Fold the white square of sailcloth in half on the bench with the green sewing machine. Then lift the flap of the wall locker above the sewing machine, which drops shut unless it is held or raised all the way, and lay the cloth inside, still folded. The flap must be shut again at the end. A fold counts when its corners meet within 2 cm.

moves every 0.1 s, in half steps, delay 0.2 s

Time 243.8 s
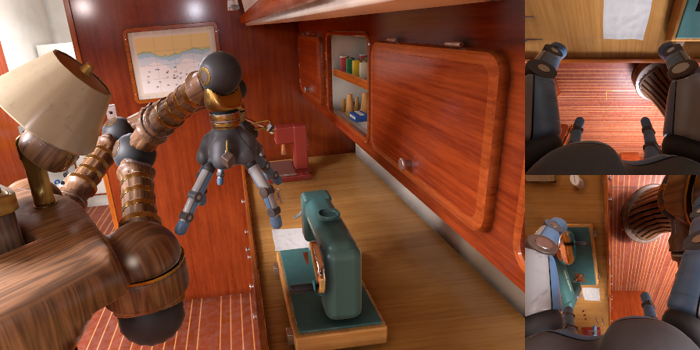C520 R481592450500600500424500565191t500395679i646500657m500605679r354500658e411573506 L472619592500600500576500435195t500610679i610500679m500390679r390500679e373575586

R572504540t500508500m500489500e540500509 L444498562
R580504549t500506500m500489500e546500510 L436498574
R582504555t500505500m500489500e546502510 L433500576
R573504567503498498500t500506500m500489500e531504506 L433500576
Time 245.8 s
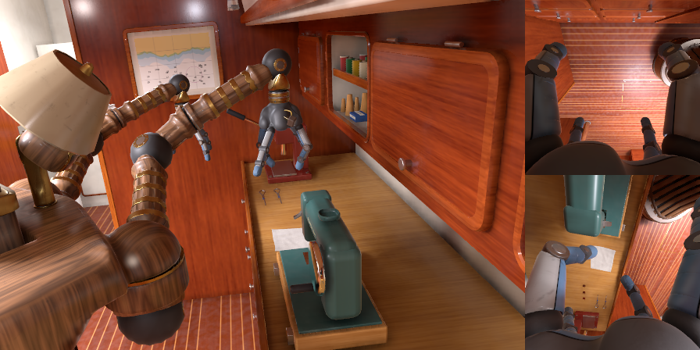C520 R508598547500600499413500548058t500456679i646500657m500533679r354500657e422574509 L415619658500600500576500435195t500610679i610500679m500390679r390500679e342582592

R502538593504484499500t500511500
R503554582503478500500t500503498i499500501m500492497r501500501
R504570570503474500500t500501500i501500500m500499500r500500501
R506584556504472499500t500504500
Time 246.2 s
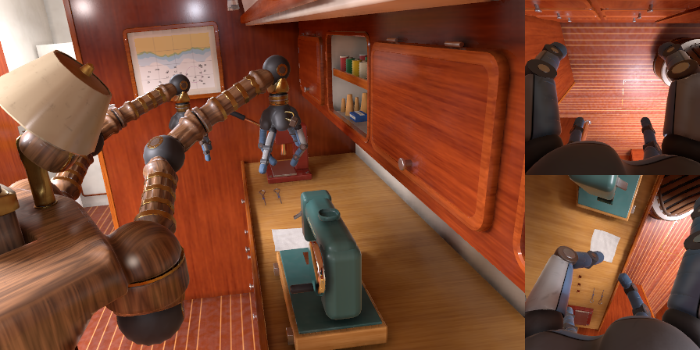C520 R509606565500600498408500538043t500467678i646500657m500529678r354500657e430578512 L416619658500600500576500435195t500610679i610500679m500390679r390500679e342582592

R508592542504470499500t500508498i497500503m500491496r503500503
R508596529503470500500t500500501i499500501m500502500r501500501
R509600524503468500500t500500501m500503501r498500498
R509598521502470499500i501500499r498500498
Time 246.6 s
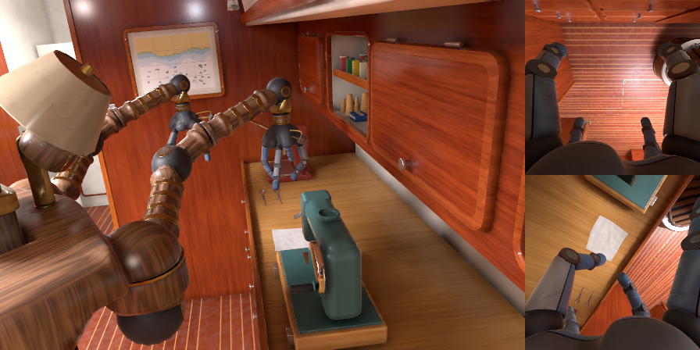C520 R510626576499600499401499517033t500471677i645500659m500524676r356500660e431588516 L416619658500600500576500435195t500610679i610500679m500390679r390500679e342582592

R506590518502472499500i501500499
R506572513502478499500r498500498
R503548508502484499500r497500497
R502524503502492499500
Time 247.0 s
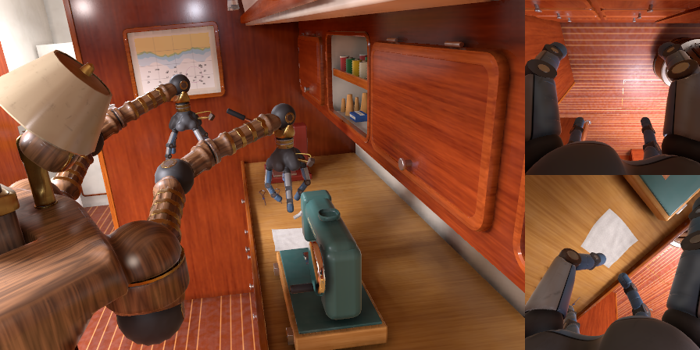C520 R512647581499600499400499494040t500470679i646500658m500529679r357500660e431598519 L416619658500600500576500435195t500610679i610500679m500390679r390500679e342582592

R499508498
R500500497502500499500
Rr496500496
hold
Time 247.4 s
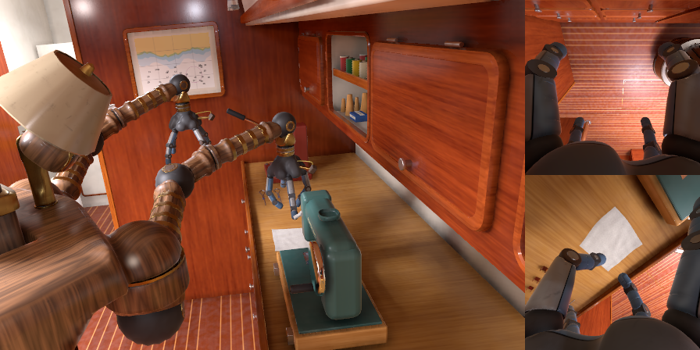C520 R512649581500600500400500492040t500470679i646500658m500529679r357500660e430599519 L415619658500600500576500435195t500610679i610500679m500390679r390500679e342582592

hold
R501496494
R499496493 L499496493
hold
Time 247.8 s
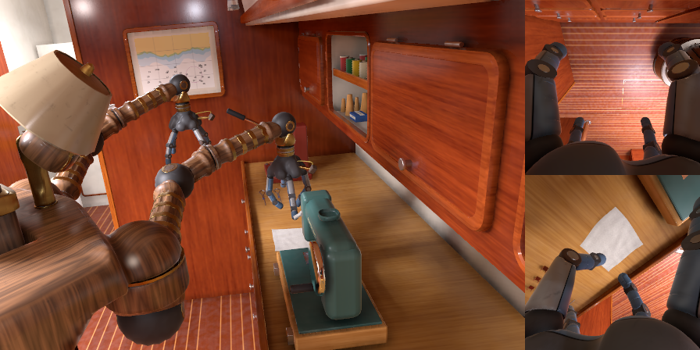C520 R512649581500600500400500492040t500470679i646500658m500529679r356500660e430599519 L416619658500600500576500435195t500610679i610500679m500390679r390500679e342582592

L501496494
hold
hold
R495514497
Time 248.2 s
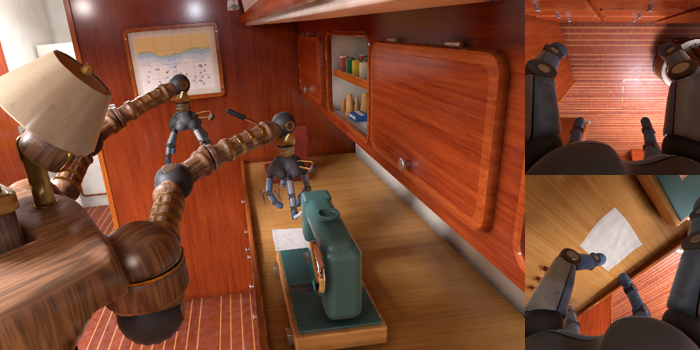C520 R512649581500600500400500492040t500470679i646500658m500529679r356500660e430599519 L416619658500600500576500435195t500610679i610500679m500390679r390500679e341582592

R486532498
R476554501500502500500
R468568502500504500500
R468576502500504500500
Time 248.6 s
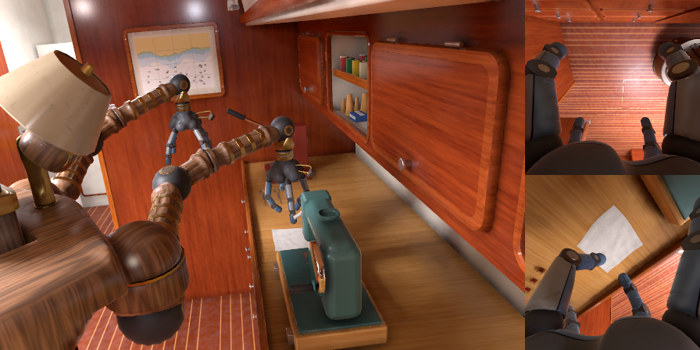C520 R508658581500600500400500493040t500470679i646500658m500529679r356500660e426603519 L416619658500600500576500435195t500610679i610500679m500390679r390500679e341582592

R473574501
R484564500500502500500
R493552498
R499536496
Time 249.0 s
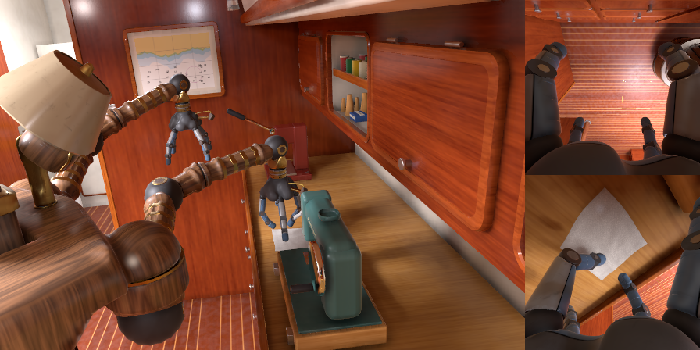C520 R503673582500600500400500495040t500470679i646500658m500529679r357500660e420611520 L416619658500600500576500435195t500610679i610500679m500390679r390500679e342582592

R499524496
R499516498
R499510498
R500506497
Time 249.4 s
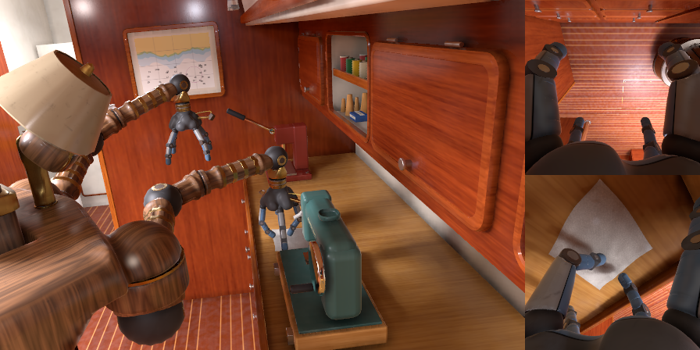C520 R503679582500600500400500495040t500470679i646500658m500529679r357500660e419615520 L416619658500600500576500435195t500610679i610500679m500390679r390500679e341582592

hold
hold
hold
R499500496
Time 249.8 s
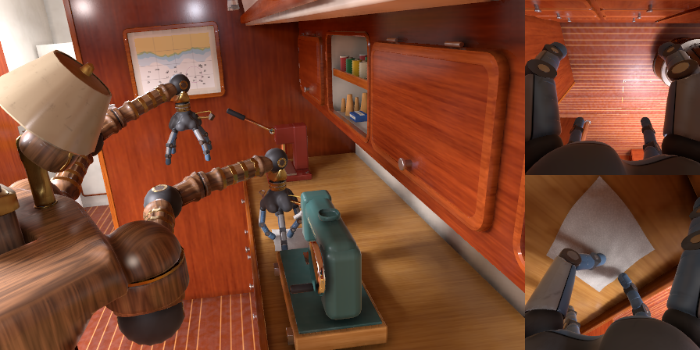C520 R503680582500600500400500495040t500470679i646500658m500529679r357500660e419615520 L416619658500600500576500435195t500610679i610500679m500390679r390500679e341582592

R500502497
R500502497
hold
hold
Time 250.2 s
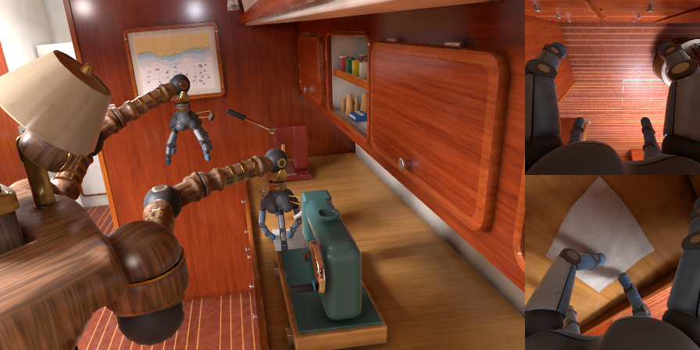C520 R503680582500600500400500495040t500470679i646500658m500529679r357500660e419615520 L416619658500600500576500435195t500610679i610500679m500390679r390500679e342582592

hold
R500500497
R500504497
hold
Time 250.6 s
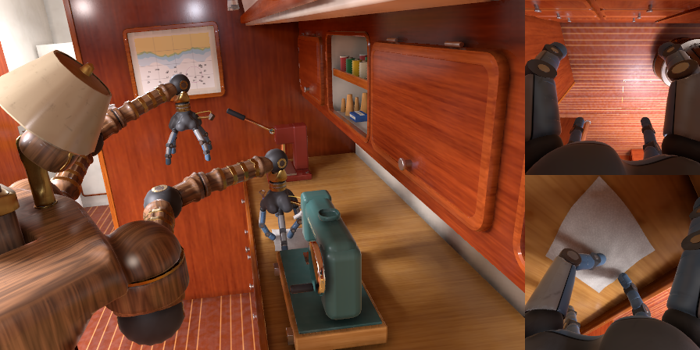C520 R503680582500600500400500495040t500470679i646500658m500529679r357500660e419616520 L416619658500600500576500435195t500610679i610500679m500390679r390500679e342582592

hold
hold
Rt500505500m500496500r498500498
hold
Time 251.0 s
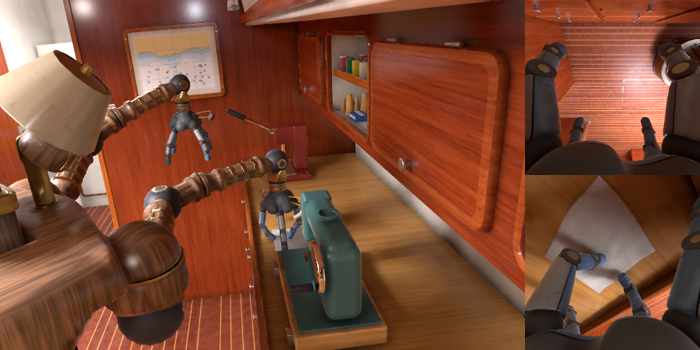C520 R503681582500600500400500495040t500470679i646500658m500529679r357500660e419616520 L416619658500600500576500435195t500610679i610500679m500390679r390500679e342582592

Rt500505500m500495500
Rt500505500m500495500
Rt500505500m500496500
Rt500505500m500496500
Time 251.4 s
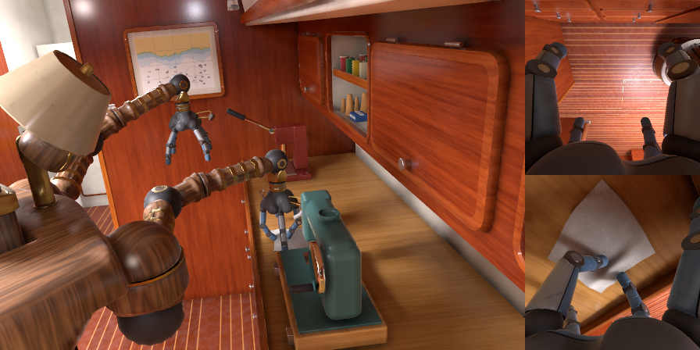C520 R503681582500600500400500495029t500476679i646500658m500524679r358500661e419616520 L416619658500600500576500435195t500610679i610500679m500390679r390500679e342582592

Rt500505500m500496500
Rt500505500m500496500
Rt500505500m500496500
Rt500505500m500496500
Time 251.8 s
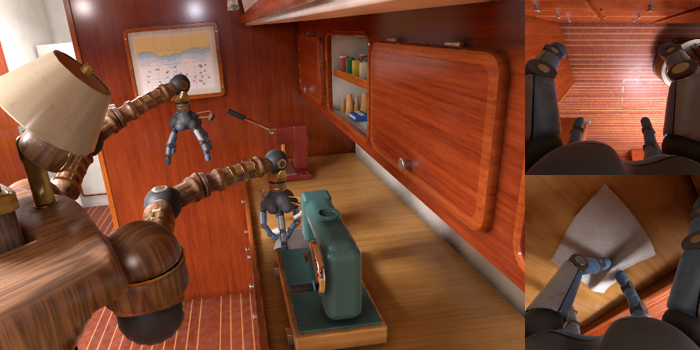C520 R503681582500600500400500495016t500484679i646500658m500519679r358500661e419616520 L416619658500600500576500435195t500610679i610500679m500390679r390500679e342582592

Rt500505500m500496500
Rt500505500m500496500
Rt500505500m500496500
Rt500505500m500496500
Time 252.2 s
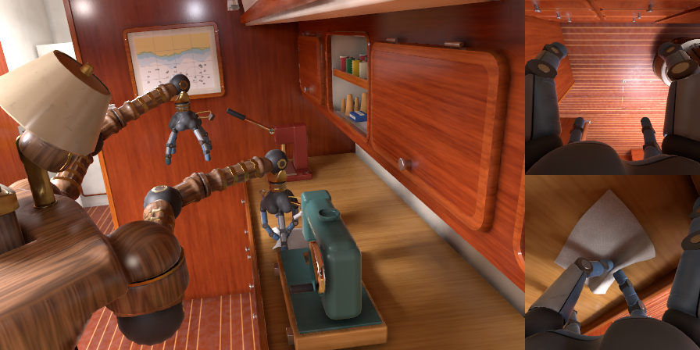C520 R503681582500600500400500495006t500489679i646500658m500515679r358500661e419616520 L416619658500600500576500435195t500610679i610500679m500390679r390500679e342582592

Rt500505500m500495500
Rt500506501m500494500
R500502497t500506500m500497498
Rt500514491i496500503m500480488r498500498
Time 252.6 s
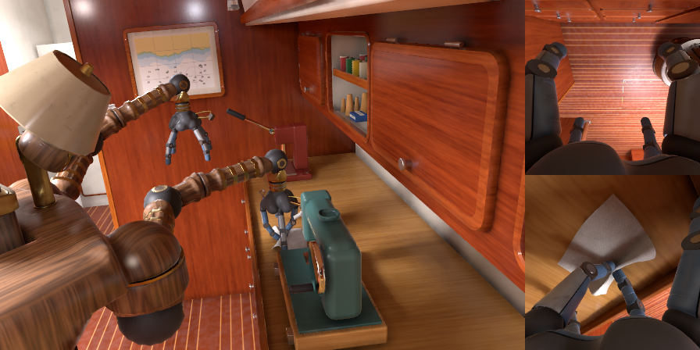C520 R503680582500600500400500495000t500493681i646500658m500513680r358500661e419616520 L416619658500600500576500435195t500610679i610500679m500390679r390500679e342582592

Rt500526483i493500506m500464475r502500502
Rt500533476i492500506m500454464r506500504
Rt500533477i492500506r507500506
Ri492500506m500456465r508500506
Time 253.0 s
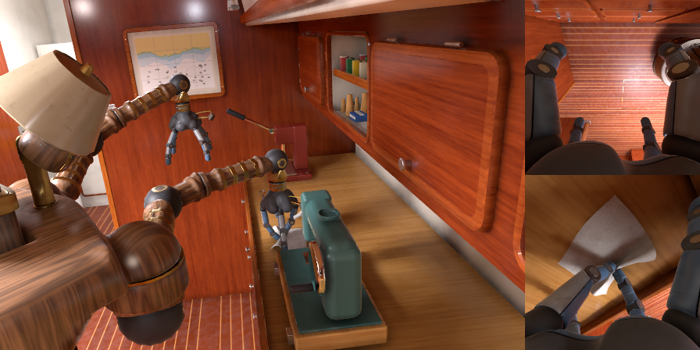C520 R503680582500600500400500495000t500495681i640500662m500513680r361500664e419616520 L416619658500600500576500435195t500610679i610500679m500390679r390500679e342582592

Ri492500505r508500505
Ri492500505r507500505
Ri492500505r506500504
R500494497i492500505r506500504
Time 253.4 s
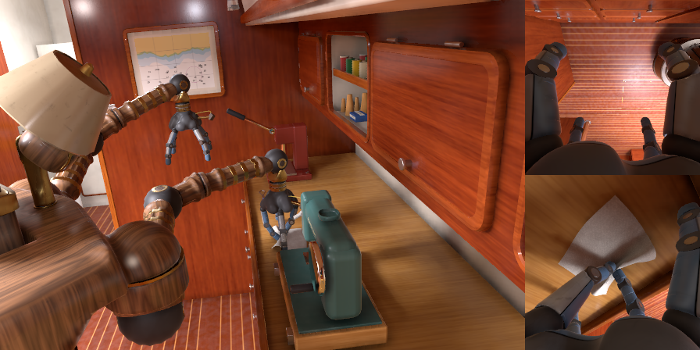C520 R503680582500600500400500495000t500495681i629500670m500513680r371500671e419616520 L416619658500600500576500435195t500610679i610500679m500390679r390500679e342582592

R505478496i491500505r502500501
R509462495i491500504
R513452497i493500503r500500499
R523456497r502500501
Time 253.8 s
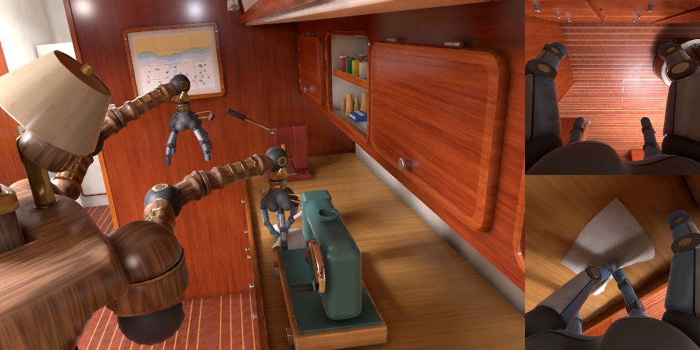C520 R504675582500600500400500495000t500495681i618500676m500513680r374500673e420613520 L416619658500600500576500435195t500610679i610500679m500390679r390500679e342582592

R535468496r504500502
R540488496r505500503
R540510499r504500502
R529524498
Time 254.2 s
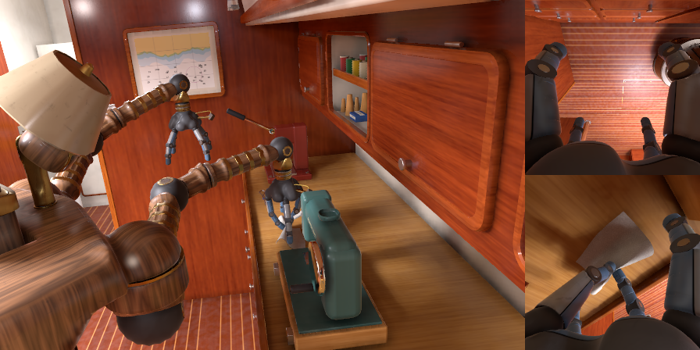C520 R511670582500600499400500495000t500495681i616500676m500513680r378500675e427610521 L416619658500600500576500435195t500610679i610500679m500390679r390500679e341582592

R516528498
R505520496r502500500
R502510496
R500502497502500499500r503500501
